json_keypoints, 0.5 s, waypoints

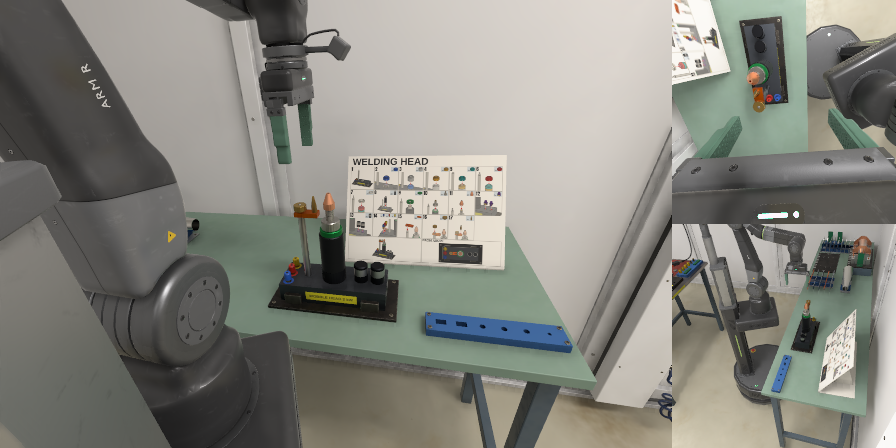R 291 -195 380, 0 0 -100, -91 42 0, 110. Base. Camera -247 -154 504, 87 -16 -46, -22 -97 -6
{"arm": {"points": [291.6, -194.8, 499.6, 350.1, -222.1, 379.5, 232.6, -167.5, 379.7]}, "base": [0.0, 0.0, 0.000]}

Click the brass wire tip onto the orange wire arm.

{"done": true}
